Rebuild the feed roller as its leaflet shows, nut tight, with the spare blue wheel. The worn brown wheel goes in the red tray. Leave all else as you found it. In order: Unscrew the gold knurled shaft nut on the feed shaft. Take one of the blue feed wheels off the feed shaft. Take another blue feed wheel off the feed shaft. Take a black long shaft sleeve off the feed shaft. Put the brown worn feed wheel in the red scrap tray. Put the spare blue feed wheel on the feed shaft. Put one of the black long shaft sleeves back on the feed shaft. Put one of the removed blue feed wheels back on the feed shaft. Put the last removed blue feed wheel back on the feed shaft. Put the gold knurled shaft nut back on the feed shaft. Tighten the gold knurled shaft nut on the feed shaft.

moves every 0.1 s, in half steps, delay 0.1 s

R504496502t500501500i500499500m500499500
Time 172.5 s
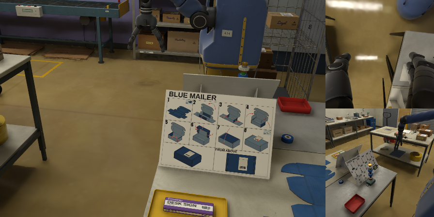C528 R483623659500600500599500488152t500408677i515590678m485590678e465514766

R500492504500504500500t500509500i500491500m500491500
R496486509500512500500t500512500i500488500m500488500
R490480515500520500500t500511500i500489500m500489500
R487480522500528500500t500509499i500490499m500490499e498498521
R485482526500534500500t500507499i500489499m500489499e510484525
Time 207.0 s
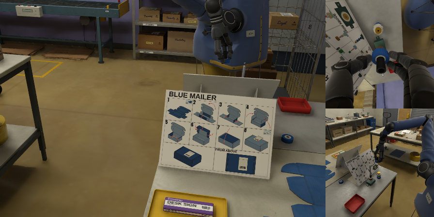C528 R583628631530595489549494587041t500468676i515532678m485531677e485536725

R452594521
R454594520
R457594519
R459596520
R460596518
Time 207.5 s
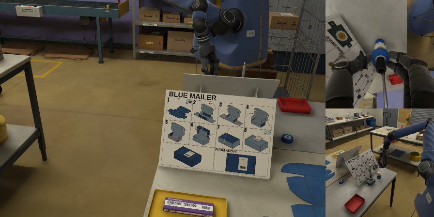C528 R570654636530595489549494587041t500468676i515532678m485530677e479544730

R461598516
R466596514
R474586512
R485570508
R493548505
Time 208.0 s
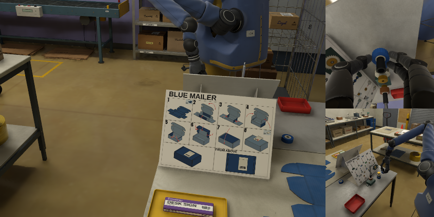C528 R561680639530595489549494587041t500468676i515532678m485530677e476550729

R498528504
hold
R501500503
hold
hold
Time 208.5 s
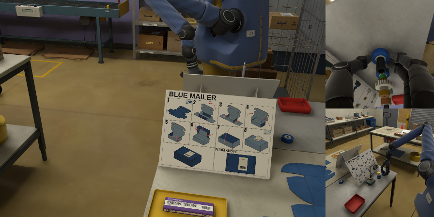C528 R559687640529595489550495587041t500468676i515532678m485530677e476552727

R502496501t500508498i500493498m500495499
Rt500503500i500498500m500498500
R502496501t500499500i500501500m500501500
Rt500498500i500502500m500502500
R503496504t500497500i500503500m500503500
R503492504t500496500i500504500m500504500
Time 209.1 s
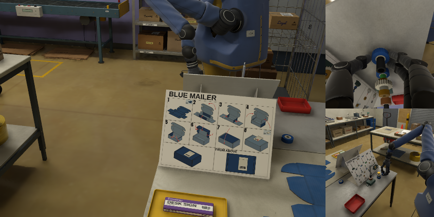C528 R559687640529595489550495587044t500467677i515534678m485532678e476552726

R503472504t500492500i500506500m500507500
R506450501
R523428494m500505500
R545418487
R572430476
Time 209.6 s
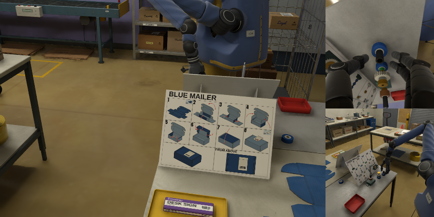C528 R561678640529595489550495587058t500459677i515540678m485539678e477549729

R593452470
R606472466
R606482466
R606488466
R601488468e520574385
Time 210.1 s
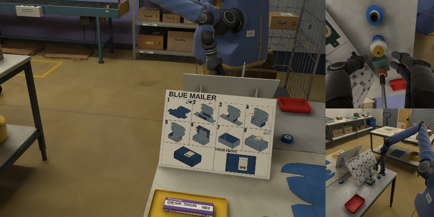C528 R584666632529595489550495587060t500458676i515540678m485540678e479555710

R582490474e515570407
R555492483
R528494494
hold
hold
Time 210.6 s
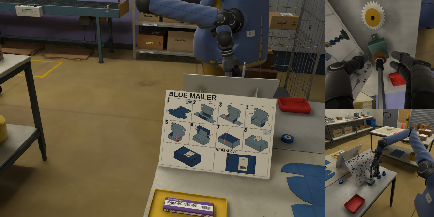C528 R602665626529595489550495587060t500458676i515540678m485540678e483569689

hold
R515498492t500504500i500496500m500496500
R529498483t500512500i500488500m500488500
R534500481t500512500i500488500
R528498485t500512500i500488500m500488500
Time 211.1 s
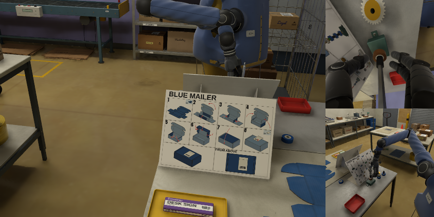C528 R605665624529595489550495587052t500462677i515537678m485537678e485573684

R517496493t500512500i500488500m500488500
Rt500512500i500488500m500488500
Rt500512500i500488500m500488500
Rt500502499i500498499m500499499
Rt500504499i500496499m500497499
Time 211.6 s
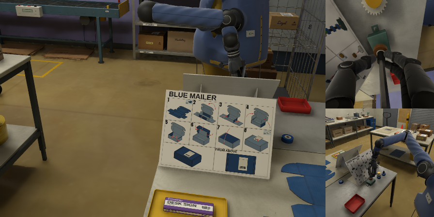C528 R608665621529595489550495587015t500481677i515518678m485518678e487579679

Rt500507497i500494498m500495498
Rt500509497i500492498m500493498
Rt500507498i500493498m500495499
Rm500495499
R504494502
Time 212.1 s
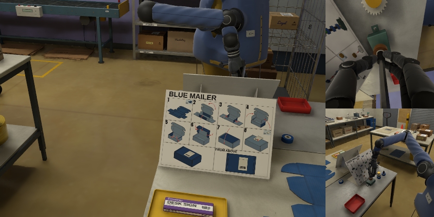C528 R608665621529595489550495587011t500483676i515517678m485516677e487579679

R504480502t500507497i500493497
R501464503m500495498e500466513
R501436503t500508497i500492497e503438521
R504412502e504440520
R504398502m500495498
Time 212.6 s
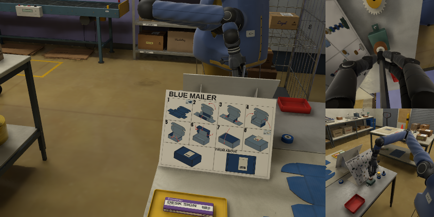C528 R608658621529595489550495587010t500483676i515517678m485516677e487574680

R502396501
R502394501
R502392501
R503392504
R501390503
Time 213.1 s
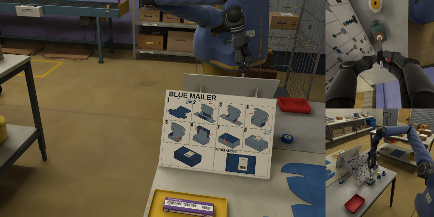C528 R608632621529595489550495587010t500483676i515517678m485516677e490558685

R495388506
R486392511
R467432521e487476549
R448476528e472486569
R437514533e468482591
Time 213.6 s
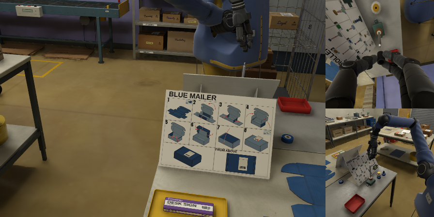C528 R605607623529595489550495587010t500483676i515517678m485515677e491543695

R434544534e471474606
R434572538e467500593
R435584537e458532571
R437588533e458544557
R438590534
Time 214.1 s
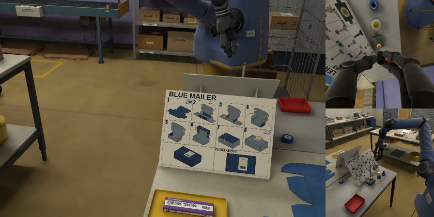C528 R588620632530595489550495587010t500483676i515517678m485515677e483542718

R437588536
R438586534
R438586534
R438588534
R438590534
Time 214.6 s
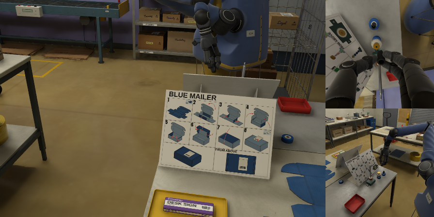C528 R572644640530595489549494587010t500483676i515517678m485515677e475551733

R441590533
R442590531
R445592529
R452590525
R463582520
